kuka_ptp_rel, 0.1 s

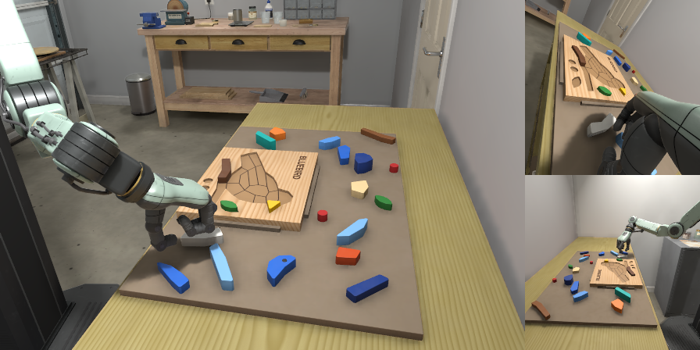R joints 49 31 69 40 -96 -82, 556 -342 53, 4 3 -100, 77 63 5, 19, tips 23 30 129, 23 83 131, 8 53 89, -14 48 80. Torso joints 730. Base. Camera 747 -948 509, -7 88 -47, 100 6 -4

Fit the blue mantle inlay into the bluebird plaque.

PTP_REL {A1 0.93, A2 2.55, A3 -4.62, A4 -0.15, A5 0.08, A6 -3.43}
